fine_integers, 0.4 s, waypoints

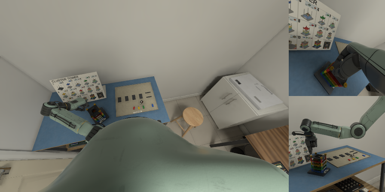R 545 415 188, -1 -3 -100, 76 -65 1, 7, tips 16 37 148, 22 75 150, 8 53 78, -13 48 72. Base. Camera 97 -14 941, 52 -11 -85, -20 -98 0
54484,41497,18812,28349,13111,-351,742,1646,3709,14807,2150,7464,14989,812,5259,7840,-1319,4842,7166,0,0,0

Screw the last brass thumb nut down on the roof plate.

54484,41546,18705,25644,16789,-1364,1176,1909,3429,14808,2094,7668,14988,816,5246,8635,-1318,4817,7917,0,-1,-2
